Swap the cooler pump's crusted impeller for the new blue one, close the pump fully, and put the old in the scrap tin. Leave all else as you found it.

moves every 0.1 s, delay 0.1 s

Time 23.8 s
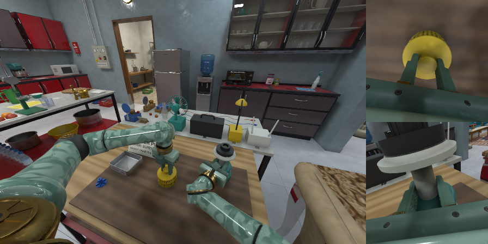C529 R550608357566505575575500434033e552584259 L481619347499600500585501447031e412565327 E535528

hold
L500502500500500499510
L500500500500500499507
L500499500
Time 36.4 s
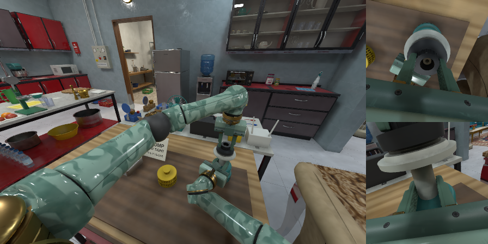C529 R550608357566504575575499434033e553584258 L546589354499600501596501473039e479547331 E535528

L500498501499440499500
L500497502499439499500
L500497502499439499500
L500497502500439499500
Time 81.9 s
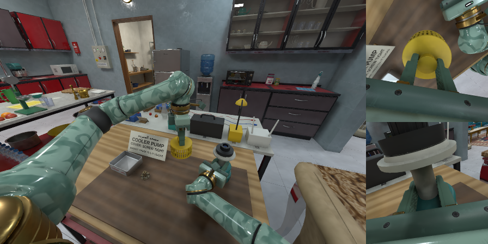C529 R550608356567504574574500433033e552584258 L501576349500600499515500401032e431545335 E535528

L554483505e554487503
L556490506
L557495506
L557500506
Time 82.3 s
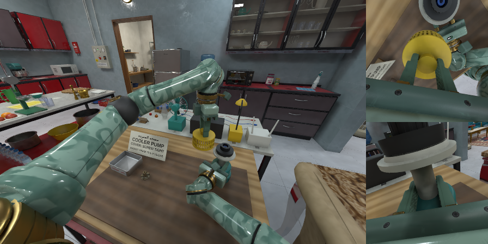C529 R550608356567504574574500433033e552584258 L524569352499600499515499401032e455537337 E535528

L557505507
L545515505
L525526502
L508526501
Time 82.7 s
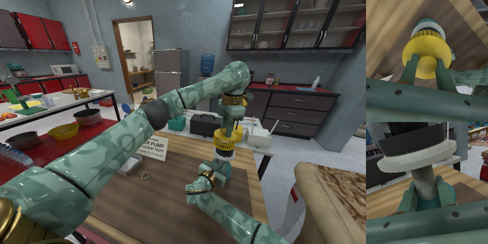C529 R549608356567504574574500433033e551584259 L544572354499600500515500401032e479538331 E535528

L501515501500500499500
hold
L500500500
hold
L500503499
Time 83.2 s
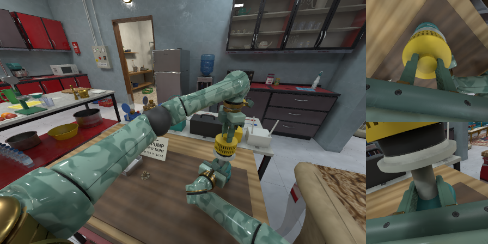C529 R550608356567504574575500433033e552584258 L546578354500600500515500401032e480543331 E535528

L500507498
L500511498
L501513499
L500514500
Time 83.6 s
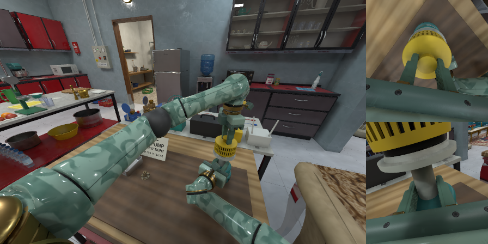C529 R550608356567504574575500433033e552584258 L546581353500600500515500401032e480545331 E535528

L500515499
L500516500
L500516501
hold
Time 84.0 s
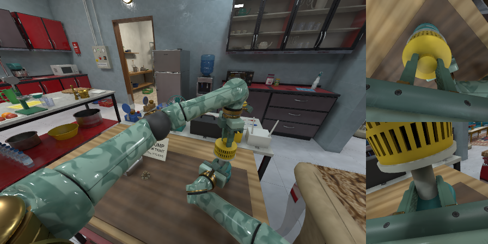C529 R550609357567504574575500433033e552584259 L546583354501600500515500401032e480547331 E535528

hold
L500510501
L500505501
L500501501
L500499501
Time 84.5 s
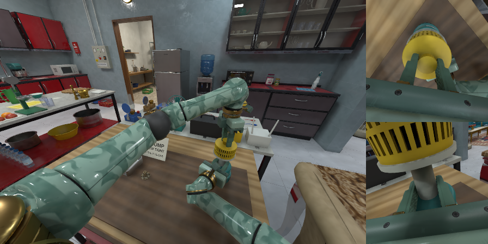C529 R550608357566504575575500433033e552584259 L546583353501600500515500401032e480547331 E535528

L500498500
hold
hold
R500499500500500500540 L500499500500500500510
R500499500500500500540 L500500500500500500506
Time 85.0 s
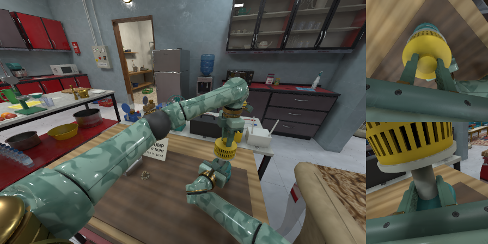C529 R550608356566505575575500433033e552584258 L546583353500600500515500401032e480546331 E535528

R500499500500500500540
R499499498500500500525 L499497499499499500514
R492499491 L495485499
R485499482 L488476499500498500500
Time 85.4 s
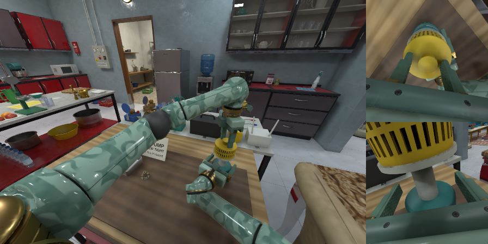C529 R549608356567505574575499433099e552584258 L545582353500600499516499401052e480546331 E535528

R479499475 L472479498501497500500
R476499471 L456487497500496501486
R473499471 L447495498499496501500
R473497470 L445498498499496500500
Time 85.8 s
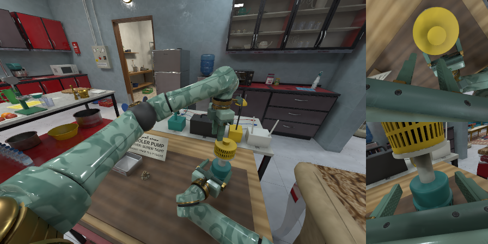C529 R540608345566505575575500434099e554589255 L532574353500600500520500402038e468541335 E535528

R474491471 L446501497500496500500
R474483472 L447502496499495501500
R475475475e491507495 L447504497499495501500
R478471478e491504498 L447506498499496501500
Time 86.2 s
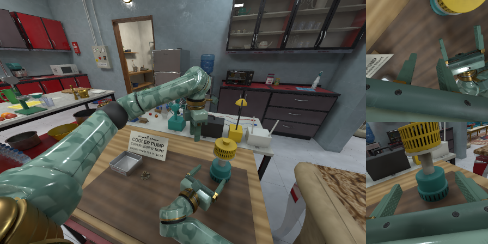C529 R529603334566505575575500434099e551596250 L509575352500600500527500404038e445542337 E535528

R482474483 L446509497499496501500
R487481487 L447511497500495500500
R493489493 L449514498500495500500
L450519498499496501500
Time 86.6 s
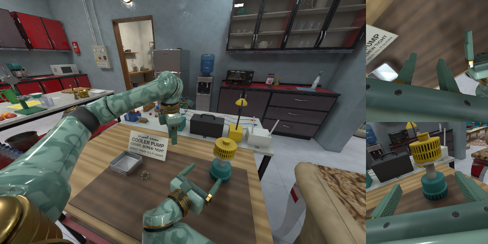C529 R522593327566505575575500434099e548597249 L487578351501600500533500406038e423544333 E535528

R500499499 L453523498499496501500
L455528498500495500500
L460533498500495500500
L464538498500496501500
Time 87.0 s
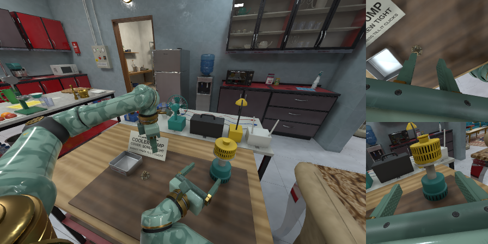C529 R522593327567505574575500433099e547597249 L467589351501600500540500408038e404548323 E535528

L471543498500496501500
L478545499500495500500
R500500500 L485545499500495500500
L491542500500496500500
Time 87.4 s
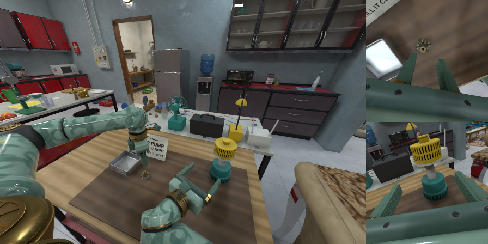C529 R522593327567505574575500433099e547597249 L455608350500600499546499411038e394550315 E535528

L496532500501497500500
L499520500501497500500
L500509499
L500503499
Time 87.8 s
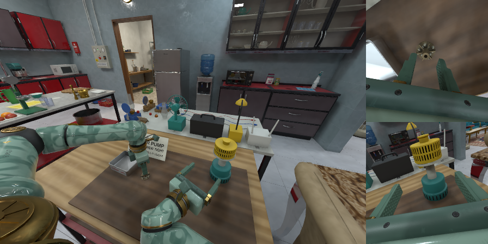C529 R522593327567505574575500433099e547597249 L454620350500600500549500413038e393551314 E535528

hold
L500499500
hold
hold
L500499499
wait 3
L499508501
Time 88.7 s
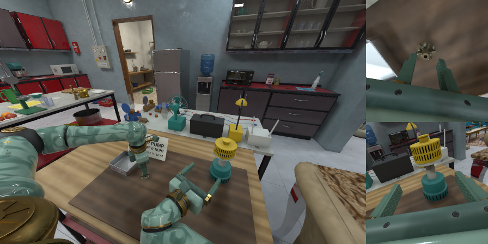C529 R522593327567505574575500433099e547597249 L454620350500600500550500413038e393551314 E535528

L499517503
L499518503
L500514500
L500507499
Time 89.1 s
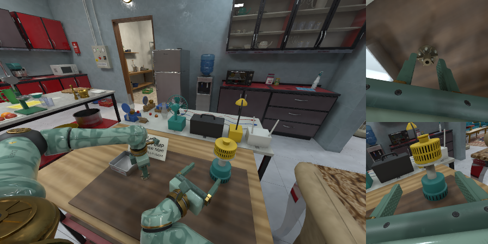C529 R522593327567505574575500433099e547597249 L453625351500600500550500413038e394553315 E535528

hold
hold
L500499500500500500462
hold
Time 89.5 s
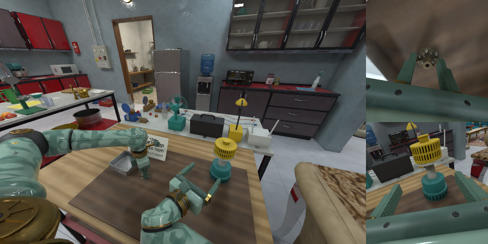C529 R522593327567505574575500433099e547597249 L453628351500600500550500413038e394554315 E535528

hold
hold
L499497500
L495483502500496500500
